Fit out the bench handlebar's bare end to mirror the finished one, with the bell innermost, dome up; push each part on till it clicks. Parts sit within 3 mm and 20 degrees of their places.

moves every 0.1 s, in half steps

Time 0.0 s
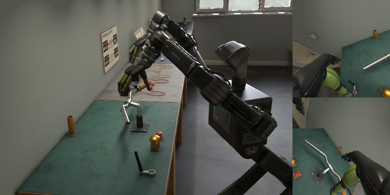C521 R492590613500600499403500474096t515488623i521606624m504606625r487607622l472604602e557581670 L484600530500600499597500524096t515512623i521394624m504394625r487393622l472396602e557587488

R504498499 L504498499
hold
Li501500500r500511501l500502501
Li502500500m501500500r500542494l502524507
Li502500500m502500500r502564467l506554496
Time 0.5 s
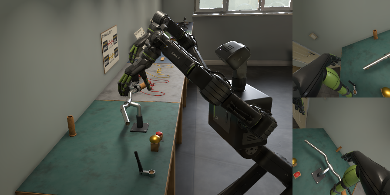C521 R492590613501600499403500474096t515488623i521606624m504606625r487607622l472604602e557581670 L484600530500600499597500524096t515512623i522395624m504394625r487409622l472402605e557587488

Lr503551448l507561468
Lr502524456l504538454
Lr501504479l502512463
Ll500500483
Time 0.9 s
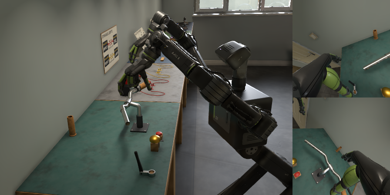C521 R492590613500600499403500474096t515488623i521606624m504606625r487607622l472604602e557581670 L484600530500600499597500524096t515512623i523394624m506394625r490460571l478461565e557587488

Lr500499495l501500494
R503492497 L503494497
R503482497e500486500 L503484497r500500498e500486500
R503470497e500470500 L503468497r500500499e500470500
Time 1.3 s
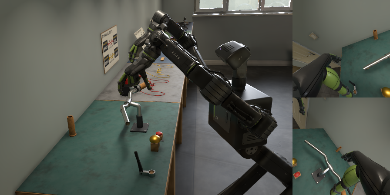C521 R492589613501600499403500474096t515488623i521606624m504606625r487607622l472604602e557580670 L484598529500600499597500524096t515512623i523394624m506394625r490460567l479461559e557586489

R503456497e500460500 L502456499e501460502
R504446499e501454496 L502448499e500456506
R502446499e501454496 L504448499e500456506
R502454499e499458498 L503454497e501458502
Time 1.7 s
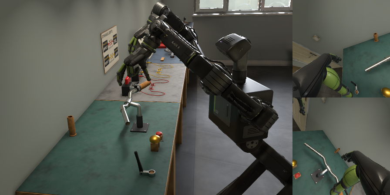C521 R492578613500600499403500474096t515488623i521606624m504606625r487607622l472604602e557571669 L484588530500600499597500524096t515512623i523394624m506394625r490460566l479461559e558576490

R503458497e498460501 L503458497e500460500
R503458497e499460502 L503458497e500460500
R504458499e501460502 L504458499e499460498
R504460499e501460502 L504460499e499460498
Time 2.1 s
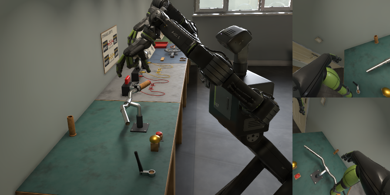C521 R492570613500600499403500474096t515488623i521606624m504606625r487607622l472604602e557562669 L484579529500600499597500524096t515512623i523394624m506394625r490460566l479461559e558567489

R504458499e501460502 L504458499e500460500
R503456497e500458500 L503456497e500458500
R503456497e500458500 L503456497e500458500
R503460497e499460502 L503462497e499460498
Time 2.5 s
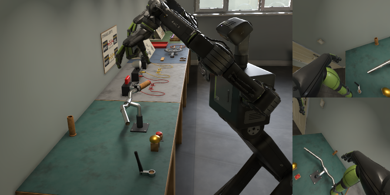C521 R492561612500600499403500474096t515488623i521606624m504606625r487607622l472604602e557553669 L484570529500600499597500524096t515512623i523394624m506394625r490460566l479461559e558558489

R504470499e498466507 L504472499e498466492
R504484499 L502484499e498480494
Le499496498
hold
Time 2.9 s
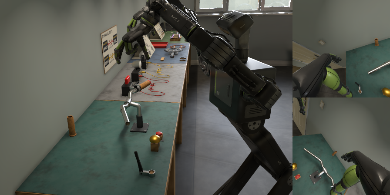C521 R492557612501600499403500474096t515488623i521606624m504606625r487607622l472604602e557548670 L484567530500600499597500524096t515512623i523394624m506394625r490460566l479461559e557554488

hold
hold
hold
B496494500
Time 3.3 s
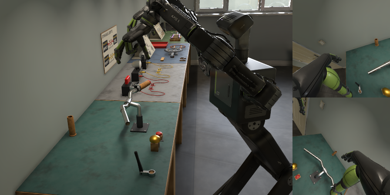C521 R492557613500600499403500474096t515488623i521606624m504606625r487607622l472604602e557548670 L484567530500600499597500524096t515512623i523394624m506394625r490460566l479461559e557554488

B488482499
B479470498
B475463498
B476464498
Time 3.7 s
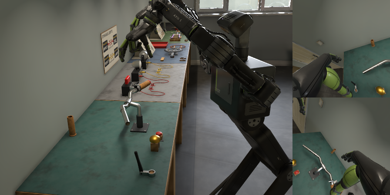C521 R497557624501600500403500475096t515488623i521606624m504606625r487607622l472604602e562549683 L489567542500600500597500524096t515512623i523394624m506394625r490460566l479461559e562553501

B481473498
B491487499
hold
hold
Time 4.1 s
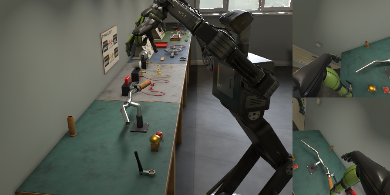C521 R501557636500600499403500475096t515488623i521606624m504606625r487607622l472604602e565548690 L492566553500600499597500524096t515512623i523394624m506394625r490460566l479461559e565554508

hold
hold
hold
hold
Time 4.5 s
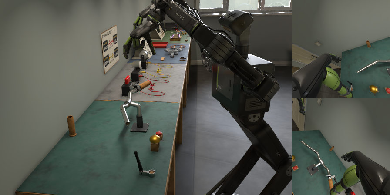C521 R499557632501600500403501475096t515488623i521606624m504606625r487607622l472604602e565549691 L491567549500600500597500524096t515512623i523394624m506394625r490460566l479461559e564554509

L504498501
hold
hold
R503498495 L503498495
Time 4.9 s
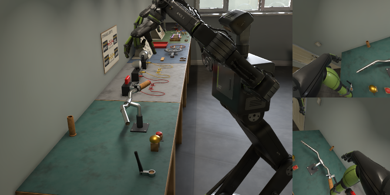C521 R500557634500600499403500475096t515488623i521606624m504606625r487607622l472604602e565548691 L491567551500600499597500524096t515512623i523394624m506394625r490460566l479461559e564554509

L506500505500502500500
L504510507498508499500
L498530501494518495500
L493548496493528492500
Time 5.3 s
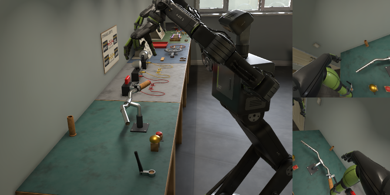C521 R500557634500600499403500475096t515488623i521606624m504606625r487607622l472604602e565549691 L491570552502600497598499517096t515512623i523394624m506394625r490460566l479461559e563555508

L490566495492536488500
L492580494492544488500e473558470
L496592495492552488500e471570465
L499602496492560488500e475578464
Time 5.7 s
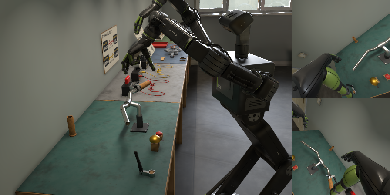C521 R500557634501600499403500475096t515488623i521606624m504606625r487607622l472604602e565548691 L489584551508599491599491491096t515512623i523394624m506394625r490460566l479461559e558567502

L504610499493566490500e479586462
L510616499496568493500e486596458
L516618497499570498500e490604459
L522618498501572502500e499606461
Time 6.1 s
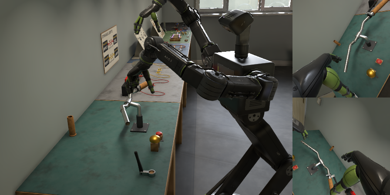C521 R500557634500600499403500475096t515488623i521606624m504606625r487607622l472604602e565549691 L490609550508598482582483446096t515512623i523394624m506394625r490460566l479461559e555587493

L527614499502572508500e511604459
Re498498501 L532610501503570512500e517604464
L536602502504566515500e526600468
L538596503505560517500e532596472
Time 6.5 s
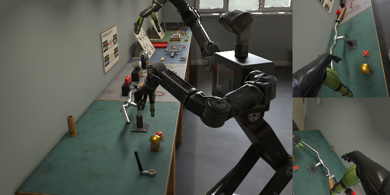C521 R500557634500600499403500475096t515488623i521606624m504606625r487607622l472604602e565549691 L495633551492598483544488411096t515512623i523394624m506394625r490460566l479461559e558609485

L540582503506554519500e536586475
L541572505506550521500e541578478
L539562505506544521500e541568482
R502498499 L537550504506536519500e539556485
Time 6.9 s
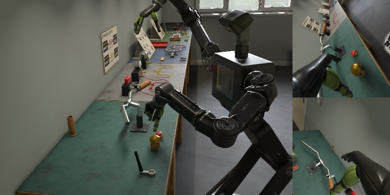C521 R500557634500600499403500475096t515488623i521606624m504606625r487607622l472604602e565549691 L504652553470595496504497400096t515512623i523394624m506394625r490460566l479461559e567626480

L532540503505530517500e536546488
L528530504504524515500e531536491
L522522504503518512500e523526493
L515512502502510508500e515516496
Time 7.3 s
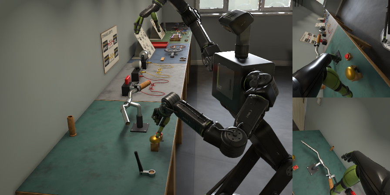C521 R500557634500600499403500475096t515488623i521606624m504606625r487607622l472604602e565549691 L509659554459591506486500401096t515512623i523394624m506394625r490460566l479461559e574634478

L506504500501504502500
L502500499500502500500
hold
hold
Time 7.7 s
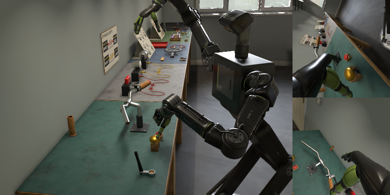C521 R500557634500600499403500475096t515488623i521606624m504606625r487607622l472604602e565549691 L510660554458591507483500401096t515512623i523394624m506394625r490460566l479461559e574635478

hold
hold
L504498499
L504496499
L504496499
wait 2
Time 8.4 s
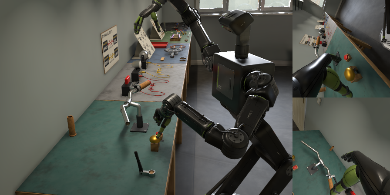C521 R500557634500600499403500475096t515488623i521606624m504606625r487607622l472604602e565549691 L510660554458591507484500401096t515512623i523394624m506394625r490460566l479461559e574635478

L496520507500502500500t500495501i501508501m500506500
L489542513500506500500t500488501i501515501m500512500
L484548511t500488501i500514501m500512500
L483540507t500487500i500510500m500512500
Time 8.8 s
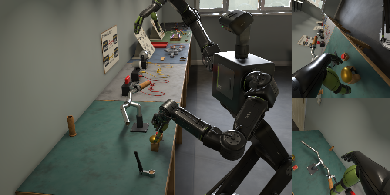C521 R500557634500600499403500475096t515488623i521606624m504606625r487607622l472604602e565549691 L507668556459591508481500402078t515500624i524409626m506406625r490460566l479461559e573638480

L487532504t500495500m500505500
L490522503t500495500m500505500
L496510499t500495500i500501500
Lt500489500i500504500m500505500r500500498l500499498
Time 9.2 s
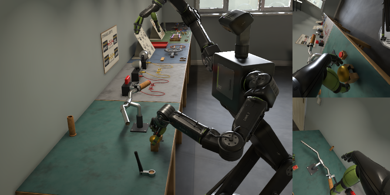C521 R500557634500600499403500475096t515488623i521606624m504606625r487607622l472604602e565549691 L505672557459591508481500402066t515493624i524413626m506412625r490460566l479461559e573640482

Lt500497500i500502500m500502500r500500499l500499500
L504498499t500502500i500499500m501500500l500500501
Lt500496500i500505500m500505500r500500501
Lt500496500i500505500m500505500
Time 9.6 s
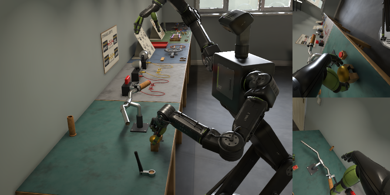C521 R500557634500600499403500475096t515488623i521606624m504606625r487607622l472604602e565549691 L505672557459591508481500402058t515489624i524417626m506416625r490460566l479461560e573640482

Lm500505500
Lt500501500i500505500m500505500
Li500505500m500505500
Li500500499m500505500
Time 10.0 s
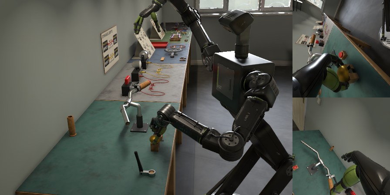C521 R500557634500600499403500475096t515488623i521606624m504606625r487607622l472604602e565549691 L505672557459591508481500402052t515488624i524420626m506421625r490460566l479461560e573640482

Li500499500m500505500
Lt500492499i499504499m500503499
Lt501475496i499513499m500510497r500500497l500500498
Lt503460489i498521496m500517494l501500497
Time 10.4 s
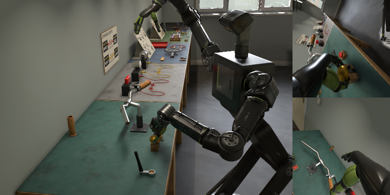C521 R500557634500600499403500475096t515488623i521606624m504606625r487607622l472604602e565549691 L505672557459591508481500402048t515485624i524422625m506422625r490460565l479461559e573640482

L501496498t503459487i498523495m499523492r500500497
L501482498t504458486i498524495m499525491r500500497l501499497
L501462498r500500497
L499442496500498500500r500500497l500500498
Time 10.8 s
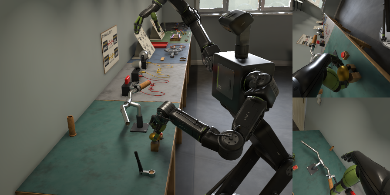C521 R500557634501600499403500475096t515488623i521606624m504606625r487607622l472604602e565549691 L505667557459591508481500402046t515485624i524424625m506424625r490460561l479460555e572639482

L493428492500496500500t504457485i498521495r500500497l500500498
L484424480500488500500
L471424465501478502500r500499497l500499498
L460424455500472500500
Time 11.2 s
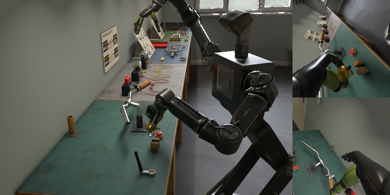C521 R500557634500600499403500475096t515488623i521606624m504606625r487607622l472604602e565549691 L501654552458591504490500400046t516485624i524424625m506424625r490460559l479460553e569632480

L455420451500470500500
L452422449500468500500r500499499l500499498
L451426454496470501500
L446440466489478499500
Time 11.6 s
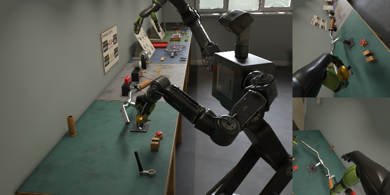C521 R500557634500600499403500475096t515488623i521606624m504606625r487607622l472604602e565549691 L489636540459591492515498401046t516485624i524424625m506424625r490459557l478459551e565622480

L441458477483486499500m499523492r499499499
L441476490478492496500
L445486497476496496500
L463492500481500499500
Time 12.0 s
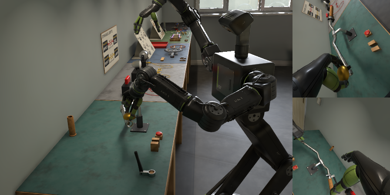C521 R500557634500600499403500475096t515488623i521606624m504606625r487607622l472604602e565549691 L476632538462590476520482404046t516485624i523424625m505424625r490458556l478459551e556612489

L481496499489500499500
L495496497
hold
hold
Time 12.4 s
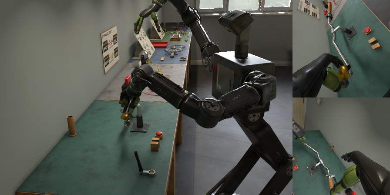C521 R500557634500600499403500475096t515488623i521606624m504606625r487607622l472604602e565549691 L474632537463589473520479404046t516485624i523424625m505424625r490458556l478459551e553610492

Lt502457485r500499500
L502500501
L503506510500502494500
L503510518501502487500
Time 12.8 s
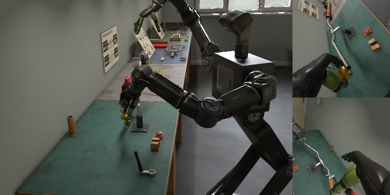C521 R500557634500600499403500475096t515488623i521606624m504606625r487607622l472604602e565549691 L474633538464590473519479404046t514485624i523424625m505424625r490457556l478459551e553610493

L502506520499500490500
L499502519498500494500
L500498515e495488510
L501498510e497490505
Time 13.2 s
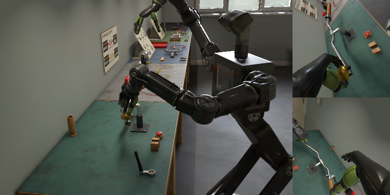C521 R500557634501600499403500475096t515488623i521606624m504606625r487607622l472604602e565549691 L474634543469591473517477404046t514485624i523424625m505424625r490457556l478459551e550609497

L503500503e499498502
L502504501e501506502
L502504501
L502502501
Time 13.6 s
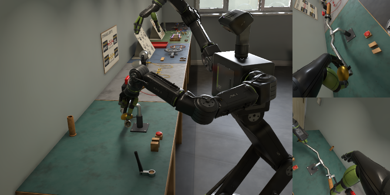C521 R500557634500600499403500475096t515488623i521606624m504606625r487607622l472604602e565549691 L474635544469591473517477404046t514485624i523424625m505424625r490457556l478459551e550609497

L502502501
L502504499502500501500
L503502497509500502500
L503500495513500502500
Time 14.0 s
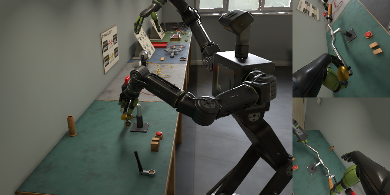C521 R500557634500600499403500475096t515488623i521606624m504606625r487607622l472604602e565548691 L474635544468592477517481403046t513485624i523424625m505424625r490457556l478459551e551610496

L503500495518500503500
L503498495522500504500
L502498499520500505500t505456485
L501498504516500504500
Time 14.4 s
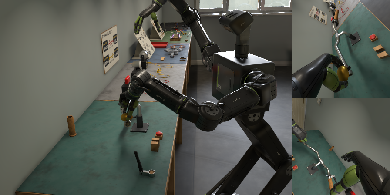C521 R500557634501600499403500475096t515488623i521606624m504606625r487607622l472604602e565548691 L474635544466593489518495402046t513485624i523424625m505424625r490457556l478459551e553614493

L501496504511500501500
L502496501504500501500
L502498499
hold
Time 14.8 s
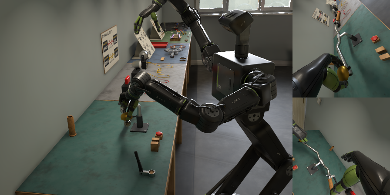C521 R500557634501600499403500475096t515488623i521606624m504606625r487607622l472604602e565548691 L474635545465594492518499402046t514485624i523424625m505424625r490457556l478459551e554616493

L502498501
L499498519
L495498541
L489496562
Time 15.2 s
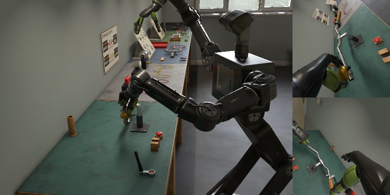C521 R500557634500600499403500475096t515488623i521606624m504606625r487607622l472604602e565548691 L473635551466594492518499402046t514485624i523424625m505424625r490457556l478459551e552615495

L487498577
L486498581t505459487i498520495m500521493
L487498579t505467492i499515497m500518495r500499499l500499500
L489498570t504468492m500517495
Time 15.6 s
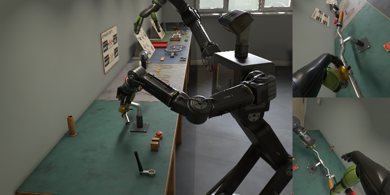C521 R500557634500600499403500475096t515488623i521606624m504606625r487607622l472604602e565548691 L469635568466594492518498402046t515485624i523424625m505424625r490457556l478458551e546614507

L492498559
L493498542
L498498528
L498498523t504463490i499517496m500519494
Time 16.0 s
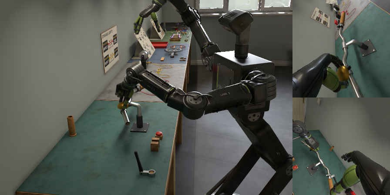C521 R500557634500600499403500475096t515488623i521606624m504606625r487607622l472604602e565548691 L467635576466594492518498402046t515486624i524424625m506424625r490456556l478458551e543612515

L498498523t504459487i498519495m500520493
L498498530t505453484i498519495m500520492
L497498534t504453484i498517496m500518493
L499498532i499515496m500516494
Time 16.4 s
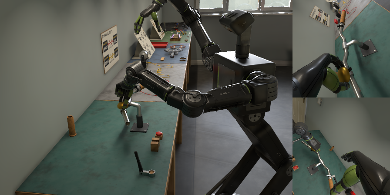C521 R500557632500600500403500475096t515488623i521606624m504606625r487607622l472604602e565548691 L467635578466594490519497402046t515492624i523431624m506431624r490456556l478458551e543611518

L500498529i498516496m499515494
hold
hold
L500498529
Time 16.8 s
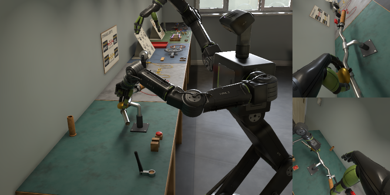C521 R500557633500600500403500475096t515488623i521606624m504606625r487607622l472604602e565549691 L467635578466594490519497402046t515494624i523433624m505433623r490456556l478458551e542611519

L499498532
L499498532i499512496
hold
hold
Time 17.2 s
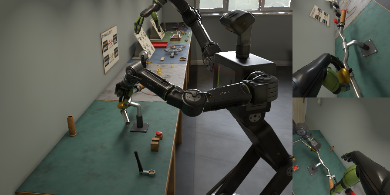C521 R500557633500600500403500475096t515488623i521606624m504606625r487607622l472604602e565549691 L466635579466594490520496402046t515495624i523434624m505434623r490456556l478458551e542611520

L502496520
L505496509e502500485
L506498498
L508498491
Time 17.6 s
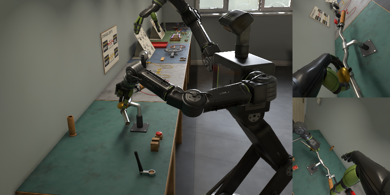C521 R500557634501600499403500475096t515488623i521606624m504606625r487607622l472604602e565549691 L467635578466593491519497402046t516492624i523431624m505431624r490456556l478458551e542610517

L508498485t504449485i499515495m500514494
L509498481t503451486i498518495m500517493
L508498483t503454487i498520494m500520492
hold
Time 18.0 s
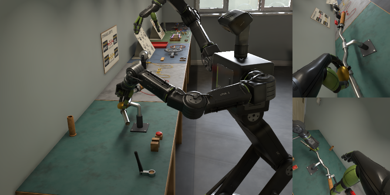C521 R500557635501600499403500475096t515488623i521606624m504606625r487607622l472604602e565549691 L467635576465593493518499402046t516487624i523426625m505426625r490456556l478458551e543612514

hold
Lt502467493i499518496m500517494
L507498488t500489499i500507499m500507498
Lt500502500i500499500m501500500
